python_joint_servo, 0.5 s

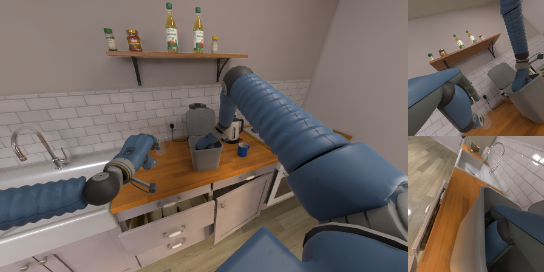R joints 114 15 -23 71 -115 50 58, 752 -512 49, -1 -12 -99, 62 78 -10, 23, tips 27 51 197, 42 100 200, 11 100 199, -18 69 90. L joints 89 24 78 117 -3 59 -82, 692 -156 277, 58 -39 -72, -60 40 -69, 44, tips 26 -40 198, 37 -109 200, 7 -110 199, -22 -111 194. Torso joints 383. Camera 100 -54 675, 73 -49 -47, -55 -83 0
right.servo_j([1.983, 0.256, -0.405, 1.244, -2.003, 0.869, 1.007])
right.gripper.move(0.023)
right.move_thumb(0.027, 0.051, 0.197)
right.move_index(0.042, 0.100, 0.200)
right.move_middle(0.011, 0.100, 0.199)
right.move_ring(-0.018, 0.069, 0.090)
left.servo_j([1.561, 0.418, 1.353, 2.039, -0.051, 1.024, -1.439])
left.gripper.move(0.044)
left.move_thumb(0.026, -0.040, 0.198)
left.move_index(0.037, -0.109, 0.200)
left.move_middle(0.007, -0.110, 0.199)
left.move_ring(-0.022, -0.111, 0.194)
torso.move(0.383)

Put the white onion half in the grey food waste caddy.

right.gripper.move(0.032)
right.move_thumb(0.027, 0.045, 0.198)
right.move_index(0.042, 0.104, 0.200)
right.move_middle(0.011, 0.105, 0.199)
left.move_middle(0.007, -0.109, 0.199)
left.move_ring(-0.022, -0.112, 0.194)
